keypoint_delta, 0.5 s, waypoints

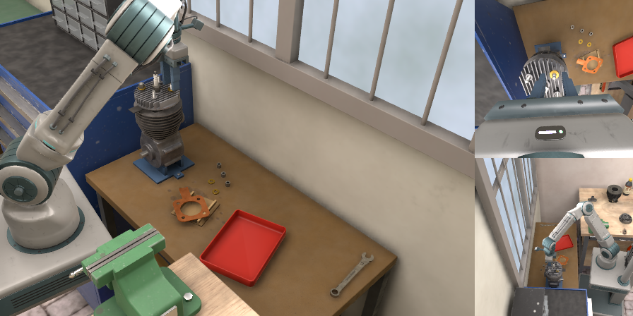R -165 661 1171, -1 100 0, 64 1 -77, 32. Base. Camera 943, 1 61 79, 100 -2 0

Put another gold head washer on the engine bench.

R500511499501499501500499501 B500500500
